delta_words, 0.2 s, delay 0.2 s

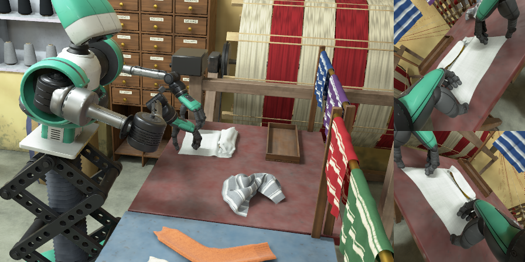R -21 690 1496, 6 100 1, 95 -6 29, 50, tips 14 14 124, 21 79 125, 4 79 125, -13 80 122, -28 82 109. L -4 689 1699, 3 100 -3, -84 4 54, 49, tips 15 -15 124, 21 -79 125, 4 -79 126, -13 -80 122, -28 -82 109. Base. Camera 1513, 1 39 92, 100 -3 0

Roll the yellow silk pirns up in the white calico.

R down 9 open 1t500500500i500500500m500500500r500500500l500500500 L down 8 open 1t500501500m500500500r500500500l500500500 B500500500
